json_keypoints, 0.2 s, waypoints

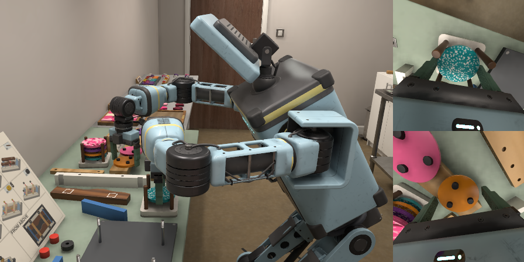R 582 -239 42, -1 -1 -100, -78 62 0, 104. L 451 57 54, 0 0 -100, 8 100 0, 91. Base. Camera 448 1102 604, -10 -94 -32, -100 10 2
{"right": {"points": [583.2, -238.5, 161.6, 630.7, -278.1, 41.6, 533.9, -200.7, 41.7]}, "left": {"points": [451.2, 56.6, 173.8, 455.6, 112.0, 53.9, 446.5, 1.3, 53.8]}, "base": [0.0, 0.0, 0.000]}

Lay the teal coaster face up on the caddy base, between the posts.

{"right": {"points": [583.2, -238.6, 162.0, 630.7, -278.1, 41.9, 533.9, -200.8, 42.0]}, "left": {"points": [451.0, 56.7, 161.5, 455.2, 107.2, 41.5, 447.0, 6.3, 41.5]}, "base": [-0.2, -0.1, 0.000]}
